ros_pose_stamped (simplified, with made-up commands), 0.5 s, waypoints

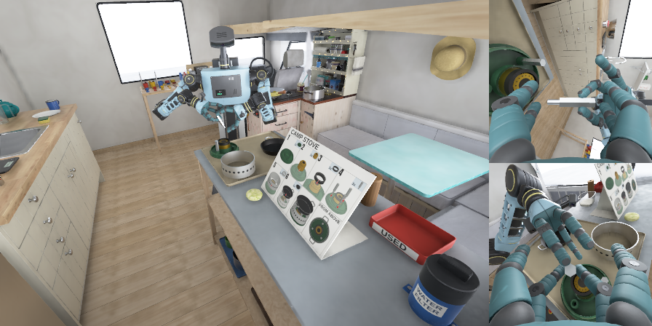R 468 -42 224, 37 82 -44, 84 -49 -22, 112, tips 19 -66 131, 19 66 131, -19 13 133, -19 -14 134. L 482 -13 194, 3 -90 -45, -3 -45 89, 94, tips 19 55 132, 19 -55 132, -19 -55 132, -19 54 132. Base. Camera 1708 84 637, -86 0 -51, 4 100 -6
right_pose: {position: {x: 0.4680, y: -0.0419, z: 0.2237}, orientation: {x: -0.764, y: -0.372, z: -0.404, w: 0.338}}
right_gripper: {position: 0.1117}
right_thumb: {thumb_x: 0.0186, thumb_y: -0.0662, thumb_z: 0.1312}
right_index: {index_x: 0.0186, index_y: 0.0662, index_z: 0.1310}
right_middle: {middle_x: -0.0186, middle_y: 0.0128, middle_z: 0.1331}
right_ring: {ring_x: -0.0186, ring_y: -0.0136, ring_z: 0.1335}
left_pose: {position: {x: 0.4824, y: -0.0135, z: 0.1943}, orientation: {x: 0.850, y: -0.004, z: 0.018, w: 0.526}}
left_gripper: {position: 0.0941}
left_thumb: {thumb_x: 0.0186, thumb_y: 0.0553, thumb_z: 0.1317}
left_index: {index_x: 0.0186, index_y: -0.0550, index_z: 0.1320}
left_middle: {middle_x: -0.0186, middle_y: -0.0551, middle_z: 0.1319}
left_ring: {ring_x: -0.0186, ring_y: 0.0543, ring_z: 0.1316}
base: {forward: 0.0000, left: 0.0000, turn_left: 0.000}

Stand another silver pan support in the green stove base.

right_pose: {position: {x: 0.4620, y: -0.0416, z: 0.2137}, orientation: {x: -0.779, y: -0.374, z: -0.393, w: 0.314}}
right_thumb: {thumb_x: 0.0186, thumb_y: -0.0664, thumb_z: 0.1310}
right_index: {index_x: 0.0186, index_y: 0.0662, index_z: 0.1311}
right_middle: {middle_x: -0.0186, middle_y: -0.0046, middle_z: 0.1263}
right_ring: {ring_x: -0.0186, ring_y: 0.0040, ring_z: 0.1267}
left_pose: {position: {x: 0.5060, y: 0.0857, z: 0.1843}, orientation: {x: 0.901, y: 0.062, z: 0.056, w: 0.425}}
left_gripper: {position: 0.0942}
left_thumb: {thumb_x: 0.0186, thumb_y: 0.0554, thumb_z: 0.1310}
left_index: {index_x: 0.0186, index_y: -0.0555, index_z: 0.1317}
left_middle: {middle_x: -0.0186, middle_y: -0.0555, middle_z: 0.1315}
left_ring: {ring_x: -0.0186, ring_y: 0.0557, ring_z: 0.1313}
base: {forward: -0.0001, left: 0.0000, turn_left: 0.000}
